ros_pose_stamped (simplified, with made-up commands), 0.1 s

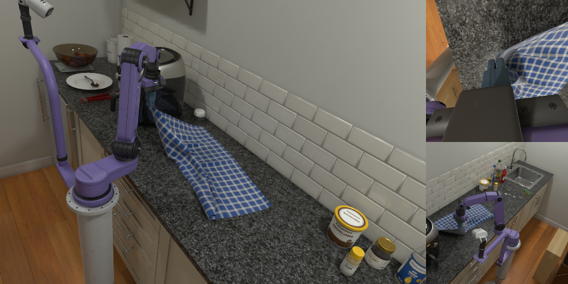R 353 266 225, 0 0 -100, 99 17 0, 2. Camera -245 -765 809, 60 60 -53, 77 -62 16
pose: {position: {x: 0.3532, y: 0.2661, z: 0.2246}, orientation: {x: -0.644, y: -0.765, z: 0.000, w: 0.001}}
gripper: {position: 0.0019}

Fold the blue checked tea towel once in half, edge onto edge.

pose: {position: {x: 0.3268, y: 0.2636, z: 0.2177}, orientation: {x: -0.643, y: -0.766, z: 0.001, w: 0.002}}
gripper: {position: 0.0000}
